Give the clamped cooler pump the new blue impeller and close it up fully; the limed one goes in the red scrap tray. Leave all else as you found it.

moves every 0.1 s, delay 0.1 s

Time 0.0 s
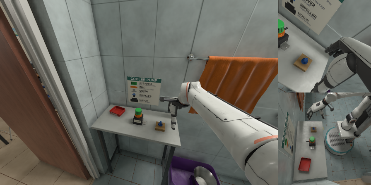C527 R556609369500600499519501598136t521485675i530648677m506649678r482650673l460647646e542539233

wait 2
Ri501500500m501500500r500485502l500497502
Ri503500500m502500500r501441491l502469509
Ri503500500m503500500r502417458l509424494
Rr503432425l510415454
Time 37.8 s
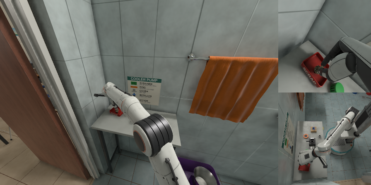C527 R451629424500600506506494600000t521551677i523580678m509564589r486561579l469559572e511561300

Rt501504499i501497499
R501498499t500499500i500499500
Ri500501500
Rt500498500i500502500
R500497499t500498500
R500495499t500497500i499503500
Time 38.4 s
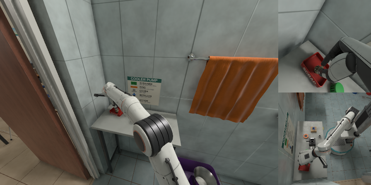C527 R451629424500600506506494600003t521549677i523582678m509564589r486561579l469559572e511561300

R501488498t500493500i498509500m500498506r500498505l501498505
R503479498t500488500i498514500m500499506l500498504
R512471494500501500500t500487500i499515500m500499511r500497509l501497508
R524472488500503500500m499500506r500499506l500499505
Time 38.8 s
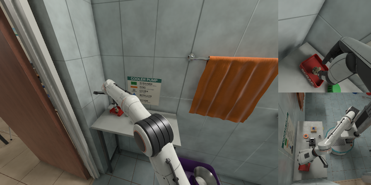C527 R453621423501600506506494600021t521537677i521595678m509562596r486559585l469557577e513560299

R537481482500504500500m499501505r500500505
R546493478500505500500m500500503r500500503l501500502
R551499476500505500500m500500503r500500503l501500502
R552499475499505500500m500500503r500500503l501500502
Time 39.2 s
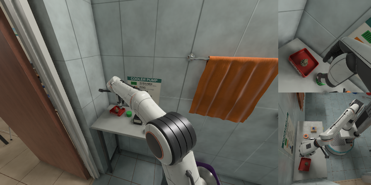C527 R471617415500600507513493599027t521533677i521600678m509562602r486558591l470556582e523549287

R550499475499505499500t501500500m500500503r500499502l500500502
R550500476499505499500r500499502l500500502
R551499476499505499500l500499502
R551499476499506499500
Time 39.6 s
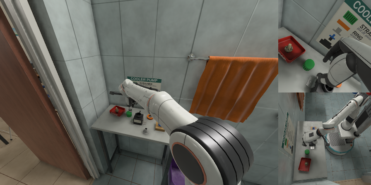C527 R493617404500600506520494598027t521533677i521600678m509562605r486557594l469556584e534541273

R550499476499506499500
R550499476499505499500
R551499476499505499500
R551499476499505499500
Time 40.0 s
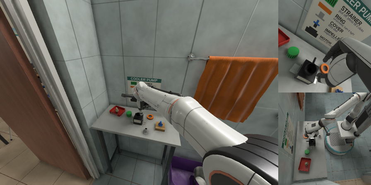C527 R514617394501600506528494596027t521533677i521600678m509562605r486557594l469555585e542538259

R550499477499505499500
R550500477500505499500
R548503478500506499500
R543505480499505499500
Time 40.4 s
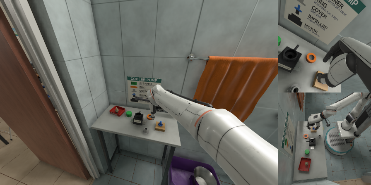C527 R535617384501600507535493593027t521533677i521600678m509562605r486557594l469555585e545538246

R529509487499503499500
R516511493
R506508497
hold
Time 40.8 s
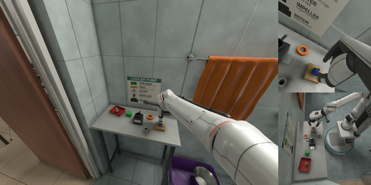C527 R544621380502600506537494593027t521533677i521600678m509562605r486557594l469555585e545538242

hold
hold
hold
hold
R500500501
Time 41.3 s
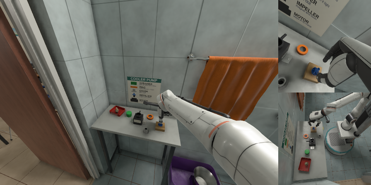C527 R544621380502600506537494593027t521533677i521600678m509562605r486557594l469555585e545538243

hold
hold
hold
R501508500t500503500i500497500
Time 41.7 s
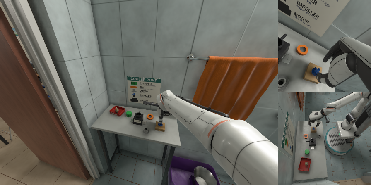C527 R543621381502600506537494593027t521533677i521600678m509562605r486557594l469555585e545538243

R502517500t500509500i500491500
R502519500t500512500i501488500
R501512500t500512500i501487500
R500506500t500511500i501487500
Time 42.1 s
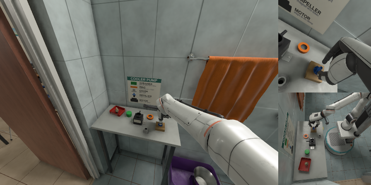C527 R544628381502600506537494593010t522545677i522588678m509562605r486557594l469555585e545538245

Rt500509500i500494500
Rt500504500i500495500
Rt500500499i500497499
Rt500503498i501493498m500500499r500500498l501501498
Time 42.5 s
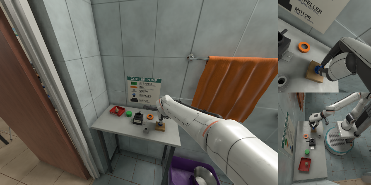C527 R544628381502600506537494593000t522551677i522581679m509562605r486557594l469555585e545538245

R501499499t501508497i502490497m500499495r500500496l501501496
R501494499t501510497r500500496
R500489499i502491497m500500495r500500496l501501496
R500486499t501510497i501491497m500500496r500500496l501501496
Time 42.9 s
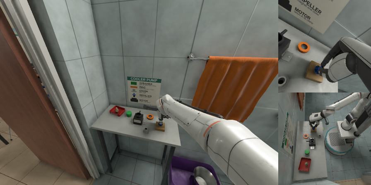C527 R544626381502600506538494592000t522551676i523579678m509562600r486557590l470556580e545538244

R500486500m500500496r500500496
R501486500m500500496r500501496l500501497
R501488500m500500496r499501496l500501497
R501492499m500500496r499501496l500501497
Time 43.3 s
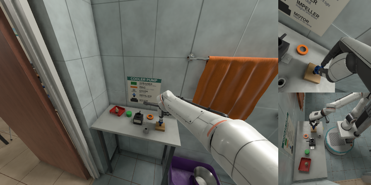C527 R544621381502600506538494592000t522551676i523579678m509562595r486558584l470558576e545538243

Rm500500496r499501496l500501497
hold
Rm500501497r500502498l500501498
R500498500
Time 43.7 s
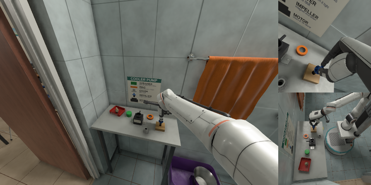C527 R544620381502600506537494593000t522551676i523579678m509563591r486559581l469559573e545538243

R500490500t501509498i501492497m500501498r500502499
R498481500
R489471503500499500500
R479468507500498500500
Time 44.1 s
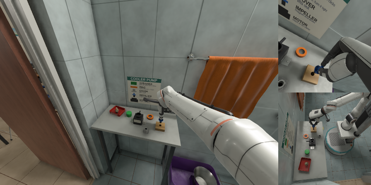C527 R542613382502600506537494593000t522551676i523579678m509564589r486560580l469559572e545538243

R466478512499497500500i501492498
R456490516499495500500
R452498518500495500500
R452499518500495501500
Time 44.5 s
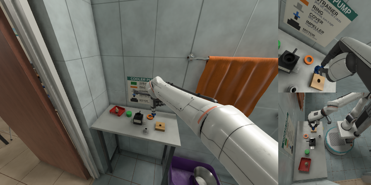C527 R525607388503600505532494595000t522551676i523580678m509564589r486560580l469559572e544538251

R452499517500494501500
R454500517501494501500
R462503514501496501500
R472507510501497501500
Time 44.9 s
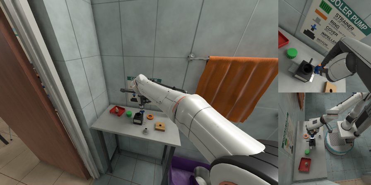C527 R505607395503600505525494597000t522551676i523580678m509564589r486560580l469559572e540539262

R485510505
R496513501
R501513499
R501512499500500501500
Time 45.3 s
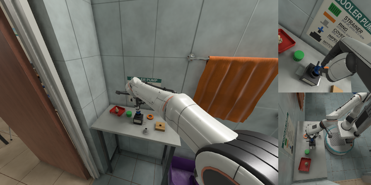C527 R501613397502600506523494597000t522551676i523580678m509564589r486560580l469559572e538539265

R501506499
hold
R501499499
hold
hold
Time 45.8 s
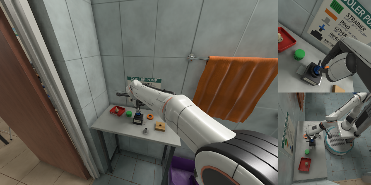C527 R501615397502600506523494597000t522551676i523580678m509564589r486560580l469559572e538539265

R502499499
hold
R502500499
hold
R501502499
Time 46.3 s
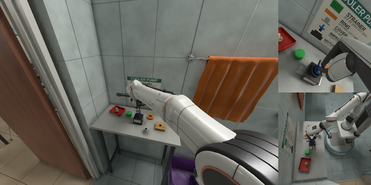C527 R501615397502600505523494597000t522551676i523580678m509564589r486560580l469559572e538539265

R501504499
R501505499
R501504499
R501504498
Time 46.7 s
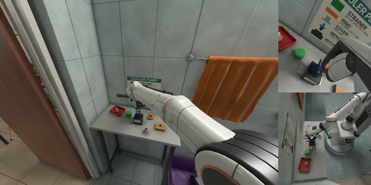C527 R501617397502600506523494597000t522551676i523580678m509564589r486560580l469559572e538539265

R501505498
R501505499
R501505499
R501504499
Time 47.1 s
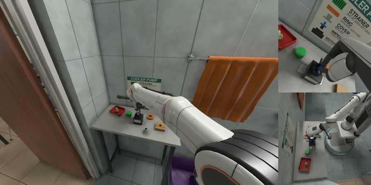C527 R501620397502600506523494597000t522551676i523580678m509564589r486560580l469559572e538539265

R501504499
hold
hold
Rt501507498
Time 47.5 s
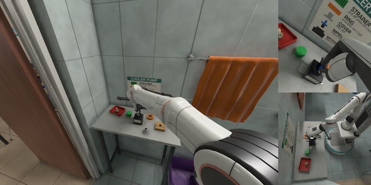C527 R501621397502600506523494597000t522552676i523580678m509564589r486560580l469559572e538539266

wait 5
R501499498
hold
hold
hold
Rt501503499i501495499
Rt500499500i500499500
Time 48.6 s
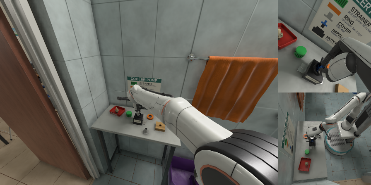C527 R502621396502600506523494597000t522552676i523580679m509564589r486560580l469559572e538539265

R501499499i500501500
Rt500498500i500502499
R500498499t500497500i500502499
R501497499t500496500i499503500
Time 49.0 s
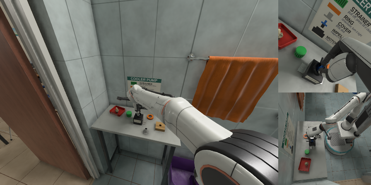C527 R501621396502600506523494597001t522551676i523582678m509564589r486560580l469559572e538539265

R502489497t500489501i499510500m500499506r500500504l501498504
R505481492500499500500t500483501i499514500r500498505l500498504
R512482477500497500500t500483500i499517500m499499511r500496506l501497508
R521491462499496500500t499486500i499514500r500498507l500499505
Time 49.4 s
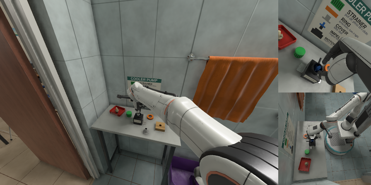C527 R504615392502600505521494598024t522534677i522597678m509562596r486558585l469557577e541538260

R527499453499496501500t500493500m499501505r500499506l500500504
R527506454499496501500m500500503r500501505l500500502
R521521462498497500500i500501500m500500503r500500503l501500502
R515532474498498499500m500500503r500500503l501500502
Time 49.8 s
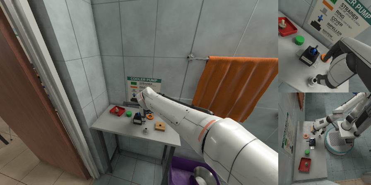C527 R513619374500600505516495599035t521527677i521605678m509562603r486557592l469556582e548538241

R508532487m500500503l501500502
R503523495
R501511499l500499501
Rl500499501
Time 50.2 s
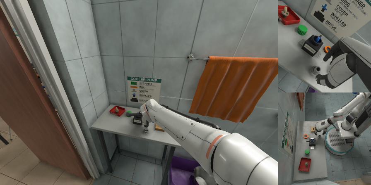C527 R515629370501600504515496599035t522527677i521606678m509562605r486557594l470556584e548538240

hold
hold
R499510500t500506500i500494500
R499519501t500512500i500488500
R500520501t500512500i500487500
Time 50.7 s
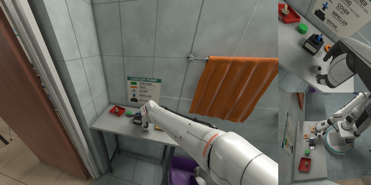C527 R515633370501600503515497599027t522533677i521600678m509562605r486557594l469555584e548538242

R500513500t499511500i500487500
R500507499t500511500i501488500
Rt500505500i501493500
R501499500t500504500i500496500
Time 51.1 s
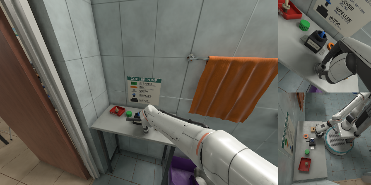C527 R515637371501600504515496599008t522545677i522587679m509562605r486557594l469555584e547538243

R501498500t500503498i500494498m500500499r500500499
R501492500t500508497i501490497m500500496r500500496l501501497
R501485500t501513496i502486495m500499495l501501496
R501483499i502488496m500500495r500500496
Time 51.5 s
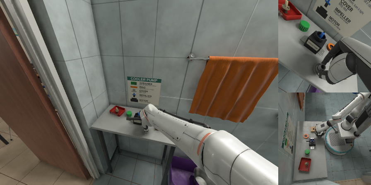C527 R515634371501600504515496599007t521545676i522584678m509562602r486557591l470556582e548538242

R501486499m500500495r500500496l501501496
R500491500m500500496r500500496
R500496500m500500496r500501496l501501497
Rm500500496r500501496l500501497
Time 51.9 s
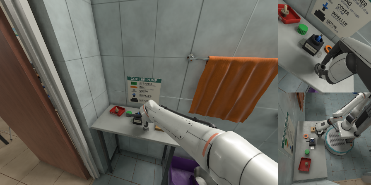C527 R515630371501600504515496599007t521545676i522584678m509562597r486557586l470557578e548538241

hold
Rm500500496r499501496l500501497
hold
Rm500501496r499501497l500501497
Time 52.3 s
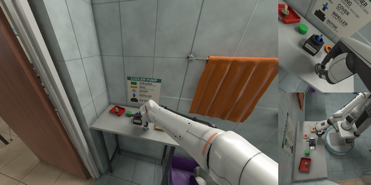C527 R515630371501600504515496599007t521545676i522584678m509563592r486559582l470559574e548538241

R501500500
Rm500501498r500502499
hold
hold
R501489500
